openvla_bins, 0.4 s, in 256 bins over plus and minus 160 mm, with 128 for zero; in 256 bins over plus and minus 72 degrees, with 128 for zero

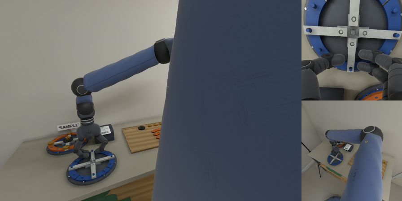R -311 284 718, 1 97 26, -91 12 -39, 27, tips 0 -26 158, 15 24 160, -15 24 160. Base. Camera 491, -1 -97 -26

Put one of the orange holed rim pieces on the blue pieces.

157 91 144 128 144 132 48 128 128 128 128 128 128 128 128 128 128 128 128
